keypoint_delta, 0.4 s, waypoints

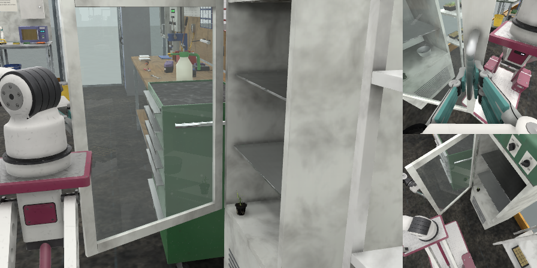R -428 371 1320, 67 43 -61, -67 -1 -74, 11. Camera 814, 0 29 96, 100 1 0

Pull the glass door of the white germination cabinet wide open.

R470500539506501513525500526
